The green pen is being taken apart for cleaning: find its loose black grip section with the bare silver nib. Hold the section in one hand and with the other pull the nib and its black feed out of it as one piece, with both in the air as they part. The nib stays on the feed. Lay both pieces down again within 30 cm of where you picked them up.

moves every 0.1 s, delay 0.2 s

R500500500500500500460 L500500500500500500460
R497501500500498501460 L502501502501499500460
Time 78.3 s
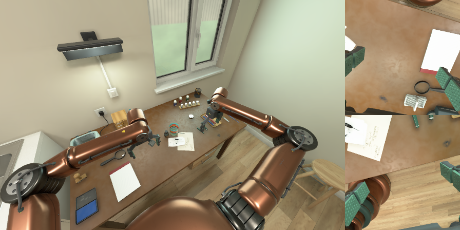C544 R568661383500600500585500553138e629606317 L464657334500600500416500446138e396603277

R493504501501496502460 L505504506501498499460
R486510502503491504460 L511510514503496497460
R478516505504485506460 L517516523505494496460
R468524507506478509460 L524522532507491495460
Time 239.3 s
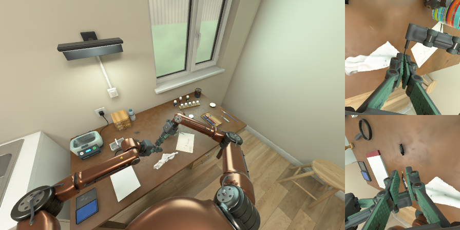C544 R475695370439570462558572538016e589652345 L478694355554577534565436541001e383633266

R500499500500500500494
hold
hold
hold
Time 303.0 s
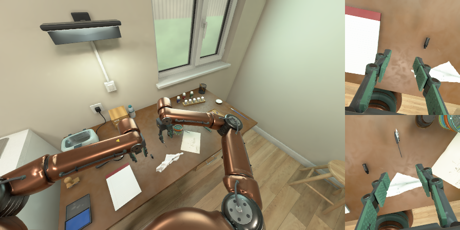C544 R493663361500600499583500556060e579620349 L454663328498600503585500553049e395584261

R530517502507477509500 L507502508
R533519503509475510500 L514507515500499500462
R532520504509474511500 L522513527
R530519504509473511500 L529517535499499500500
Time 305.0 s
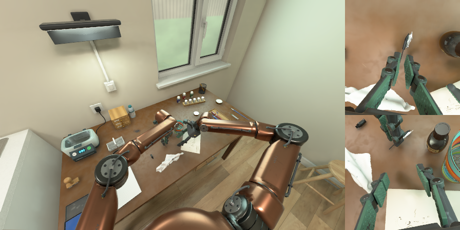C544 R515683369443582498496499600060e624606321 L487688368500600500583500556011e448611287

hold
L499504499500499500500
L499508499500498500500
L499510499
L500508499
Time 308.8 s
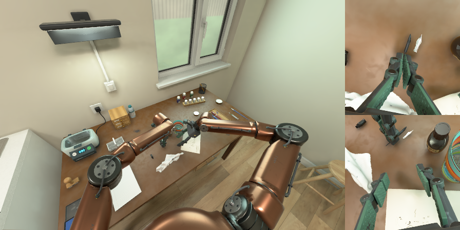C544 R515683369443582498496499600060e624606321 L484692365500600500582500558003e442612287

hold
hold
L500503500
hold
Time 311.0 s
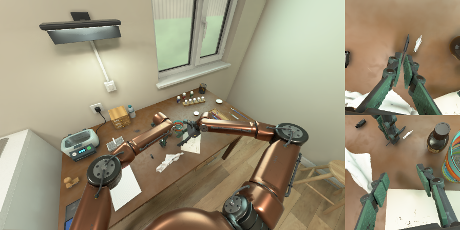C544 R515683369443582498496499600060e625606321 L484691365500600500582500557008e443612287

L500502499
L500502500500500499497
hold
L499502499
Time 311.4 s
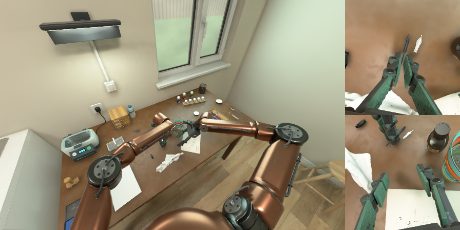C544 R515683369443582498496499600060e624606321 L484692366500600500582500557008e442612287

L499501498
L498501498
L497501497
L497501498
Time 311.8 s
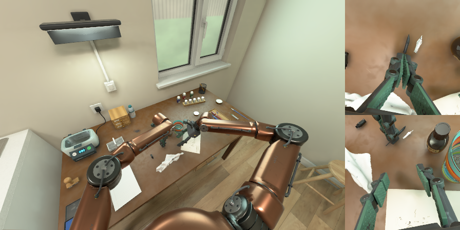C544 R515683368443582498496499600060e624606321 L484692365501600500582499557001e441612287

L497501498
hold
hold
hold
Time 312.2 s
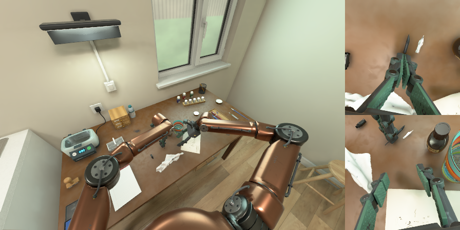C544 R515683369443582498496499600060e624606321 L483692365501600500582499557001e440612287

L499501499500500501506
L499500499
hold
L500501500
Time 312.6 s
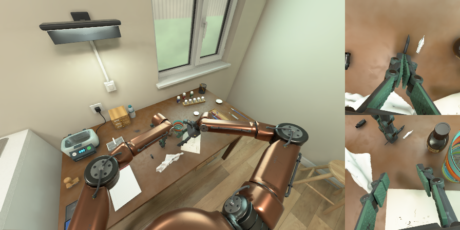C544 R515683369443582498496499600060e624606321 L483692365500600500582500557006e440612287

L500501500500500500494
hold
hold
hold
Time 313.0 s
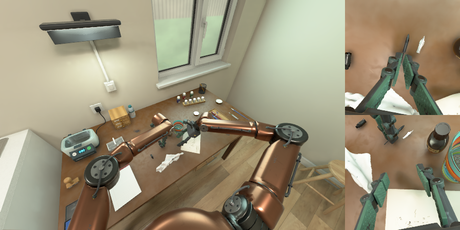C544 R515683369443582498496499600060e624606321 L483692365500600500582500557008e440612287

hold
hold
hold
hold
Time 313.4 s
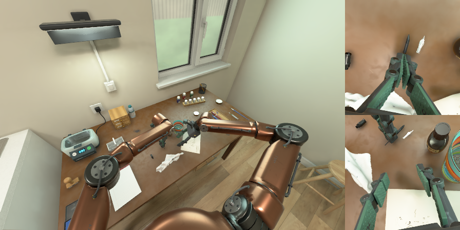C544 R515683369443582498496499600060e624606321 L483692365500600500582500557001e440612287

hold
L499500499
L498500498
L497500497
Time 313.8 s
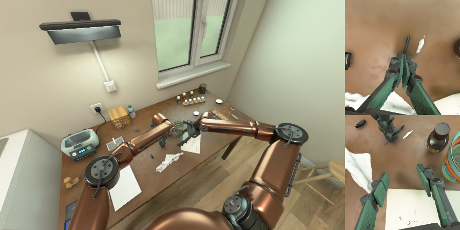C544 R515683369443582498496499600060e624606321 L483692365500600500582500557001e440612287

L496501497
L496501497
hold
hold
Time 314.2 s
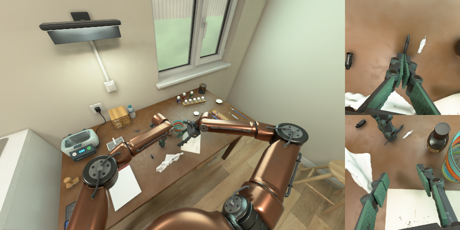C544 R515683369443582498496499600060e624606321 L482692364500600501582500557000e438611286

L499502499
hold
L499502500499500500506
hold
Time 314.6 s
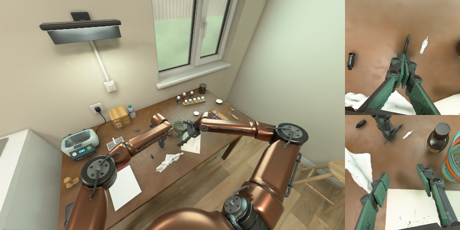C544 R515683369443582498496499600060e624606321 L481692364500600501582500557001e438611286

L500502500
hold
L500500500
hold
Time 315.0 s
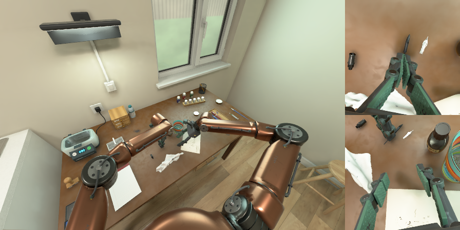C544 R515683369443582498496499600060e624606321 L481692364500600500582500557001e438611287

hold
hold
hold
hold
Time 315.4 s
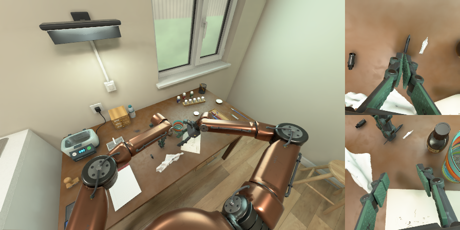C544 R515683369443582498496499600060e624606321 L481692364500600500582500557003e439611286

L500501500
L501502500
hold
L501501500
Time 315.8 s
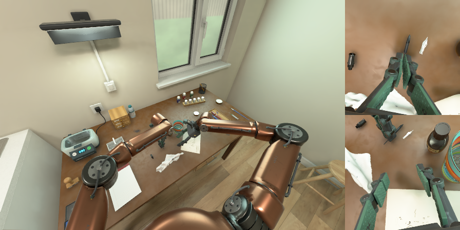C544 R515683369443582498496499600060e624606321 L482692364500600500582500557003e439611287

hold
hold
L500500500500500500495
hold
hold
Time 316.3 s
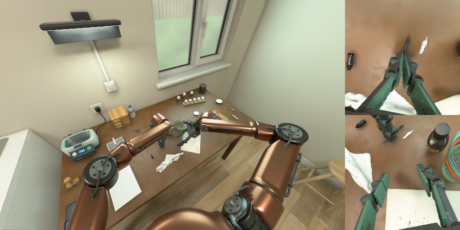C544 R515683369443582498496499600060e624606321 L482692364500600500582500557003e439612287

hold
hold
hold
L500498500
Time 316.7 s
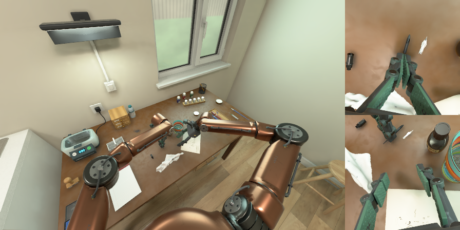C544 R515683369443582498496499600060e625606321 L482692364500600500582500557001e439612287

L500497500
L502495501
L504495502
L507495505499503499500
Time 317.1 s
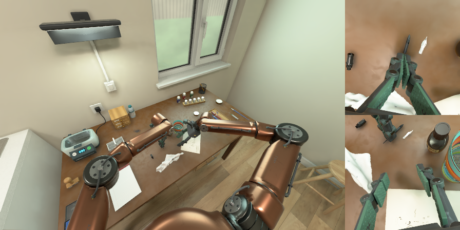C544 R515683368443582498496499600060e625606321 L482692364500600500582500557000e440612287

L510497508499506499500
L512498509498505498500
L512500508498503499500
L508501505498501499500
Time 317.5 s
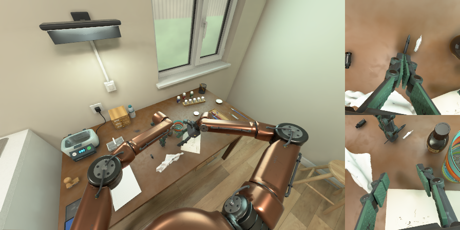C544 R515683369443582498496499600060e625606321 L485690366501600498585500553000e447613287

L505502502
L501502501
hold
hold
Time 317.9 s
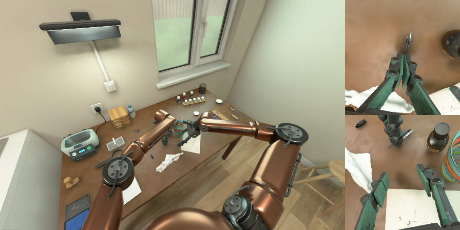C544 R515683368443582498496499600060e624606321 L488691368502600496585500552000e454615288

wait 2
L500501499
hold
L500502499
hold
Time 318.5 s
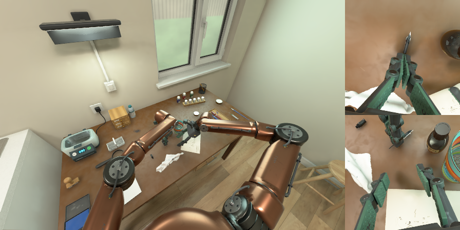C544 R515683369443582498496499600060e624606321 L488691368502600496585500552000e454615288

hold
hold
L500500499
L500501500
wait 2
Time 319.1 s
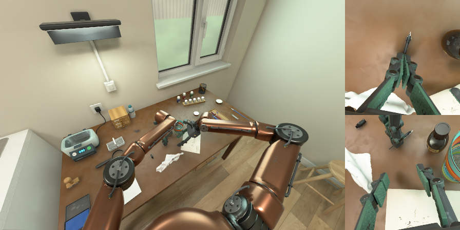C544 R515683369443582498496499600060e624606321 L488692368502600496585500552000e454616288

L500500499
hold
hold
L500501499
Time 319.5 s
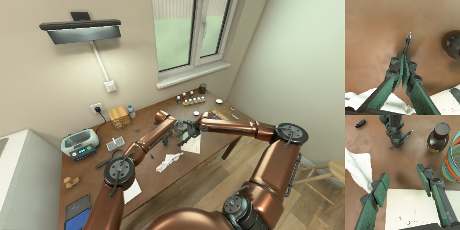C544 R515683369443582498496499600060e624606321 L488692368502600496585500552000e454616288

hold
hold
hold
hold
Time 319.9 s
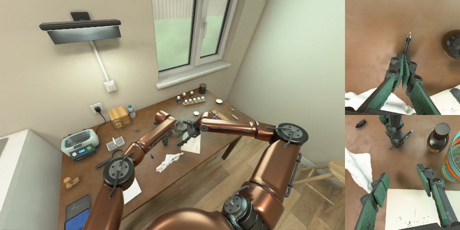C544 R515683369443582498496499600060e624606321 L488692368502600496585500552000e453616288

hold
L500500499
L500499499
L500498499
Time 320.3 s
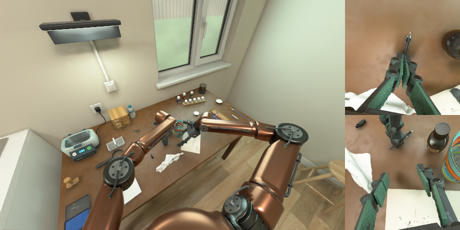C544 R515683369443582498496499600060e624606321 L488692368502600496585500552000e453616288

hold
L499497500
L499497500
L499497500
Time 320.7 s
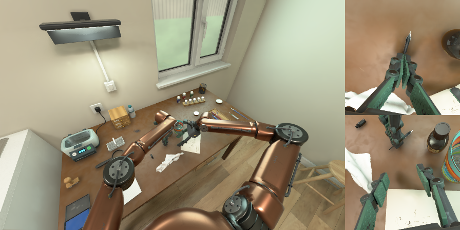C544 R515683368443582498496499600060e624606321 L488692368502600496585500552000e454616288

hold
hold
hold
L501500499
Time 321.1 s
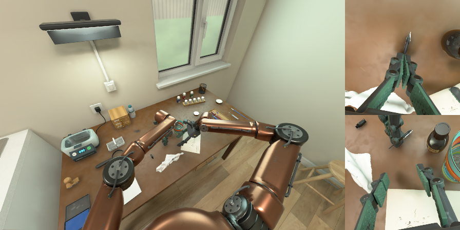C544 R515683368443582498496499600060e624606321 L488691368502600496585500552000e453615288

L501501499
L501502500
hold
L500502500
hold
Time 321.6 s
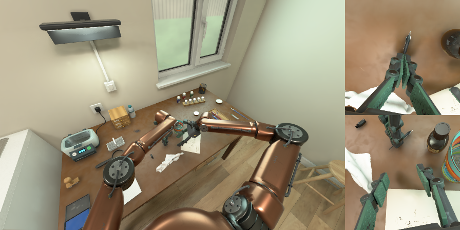C544 R515683369443582498496499600060e624606321 L488692368502600496585500552000e454616288

L500501499
hold
L500501500
hold
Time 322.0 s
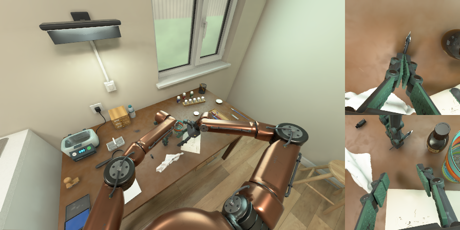C544 R515683369443582498496499600060e624606321 L488692368502600496585500552000e454616288

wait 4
L500502500
hold
hold
hold
L500503499
hold
hold
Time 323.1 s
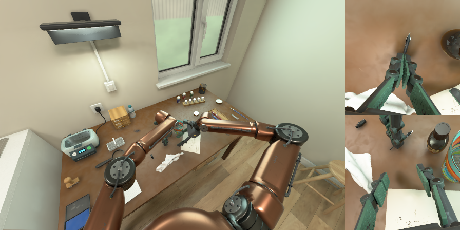C544 R515683369443582498496499600060e624606321 L488692368502600496585500552000e454616288

hold
L500501500
L500500500
L500499499
L500498499
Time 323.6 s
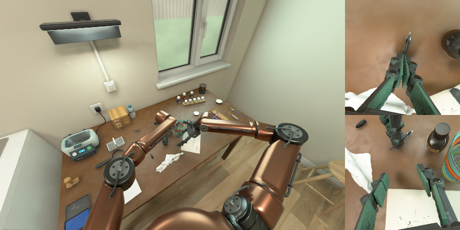C544 R515683369443582498496499600060e624606321 L488692368502600496585500552000e454616288

L500497499
hold
L500498500
hold
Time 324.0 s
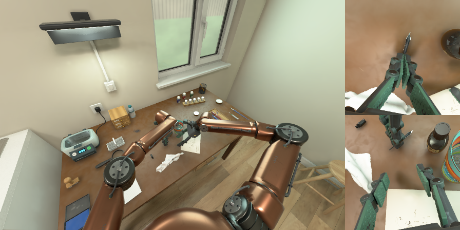C544 R515683368443582498496499600060e625606321 L488692368502600496585500552000e454616288

hold
hold
L500501499
hold
L499502499
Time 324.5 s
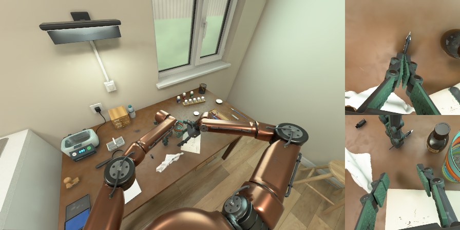C544 R515683369443582498496499600060e624606321 L488691368502600496585500552000e454616288

L499501500
L500500500500500500510
L500500500500500500506
hold
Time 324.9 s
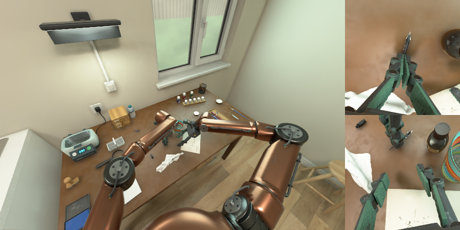C544 R515683369443582498496499600060e624606321 L488692368502600496585500552000e454616288

hold
hold
hold
hold
